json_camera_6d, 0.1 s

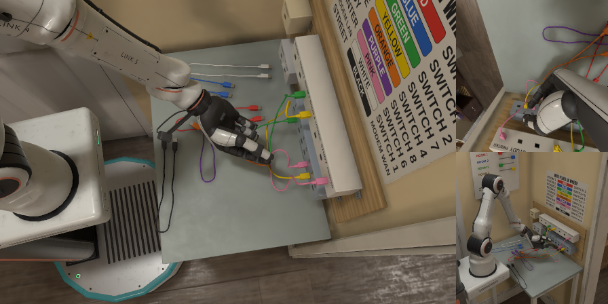R 88 12 765, 88 46 -10, -2 25 97, 6, tips 21 47 177, 22 86 178, 9 62 105, -14 57 94, -30 55 84. Camera 920, -1 -32 -95
{"arm": {"position": [0.088, 0.012, 0.765], "rotation": [-0.465, 0.856, -0.227, -0.021, 0.246, 0.969], "gripper": 0.006, "thumb": [0.021, 0.047, 0.177], "index": [0.022, 0.086, 0.178], "middle": [0.009, 0.062, 0.105], "ring": [-0.014, 0.057, 0.094], "little": [-0.030, 0.055, 0.084]}}

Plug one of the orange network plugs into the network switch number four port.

{"arm": {"position": [0.082, 0.008, 0.768], "rotation": [-0.510, 0.848, -0.145, 0.001, 0.169, 0.986], "gripper": 0.008, "thumb": [0.021, 0.045, 0.177], "index": [0.022, 0.087, 0.178], "middle": [0.009, 0.062, 0.105], "ring": [-0.014, 0.056, 0.093], "little": [-0.030, 0.055, 0.084]}}
